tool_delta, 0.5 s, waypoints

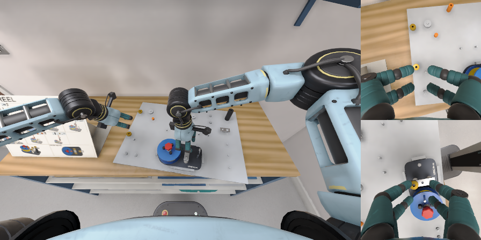R 30 452 233, 15 99 -5, -31 -1 -95, 33, tips 19 -25 131, 19 24 131, -19 24 131, -19 -24 131. L -263 437 335, 11 90 41, 97 0 -26, 21, tips 19 18 109, 19 -18 109, -19 -19 109, -19 19 109. Base. Head 0 52. Camera 582, 0 78 62, 100 0 0

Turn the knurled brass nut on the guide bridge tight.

R506511499510483364499t500499500i500500500m500500500r500500500 L500501501500500500501i500500499m500500500r500500500 B500500501
